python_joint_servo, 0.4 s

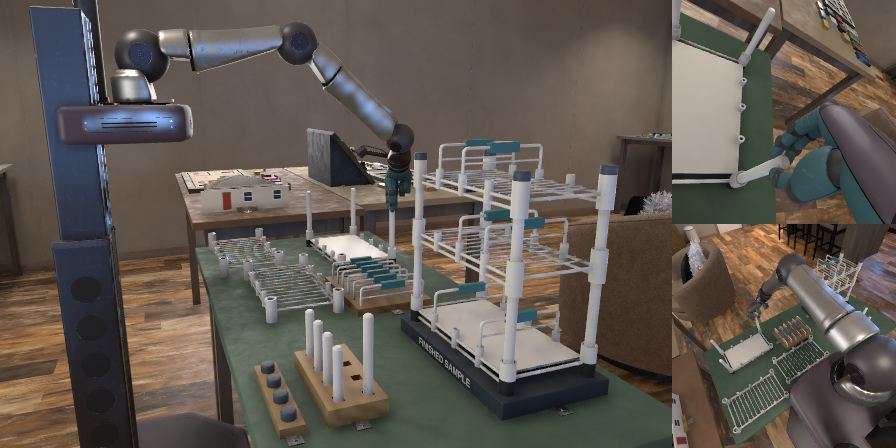R joints 5 85 1 46 -129 -48 74, 708 64 181, 0 2 -100, 41 91 2, 8, tips 15 34 124, 24 57 125, 6 57 125, -11 43 56, -22 42 51. Torso joints 888. Base. Camera 83 -1282 481, 31 92 -23, 95 -32 -1
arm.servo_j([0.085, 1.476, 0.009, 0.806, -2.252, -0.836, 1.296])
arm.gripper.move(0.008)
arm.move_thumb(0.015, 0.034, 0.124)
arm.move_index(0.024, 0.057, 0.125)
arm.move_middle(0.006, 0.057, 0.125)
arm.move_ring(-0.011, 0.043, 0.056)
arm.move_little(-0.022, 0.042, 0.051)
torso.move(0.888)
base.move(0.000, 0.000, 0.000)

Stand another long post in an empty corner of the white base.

arm.servo_j([0.086, 1.472, 0.008, 0.809, -2.251, -0.837, 1.296])
arm.move_thumb(0.015, 0.033, 0.124)
arm.move_index(0.024, 0.058, 0.125)
arm.move_middle(0.006, 0.058, 0.125)
arm.move_ring(-0.011, 0.044, 0.055)
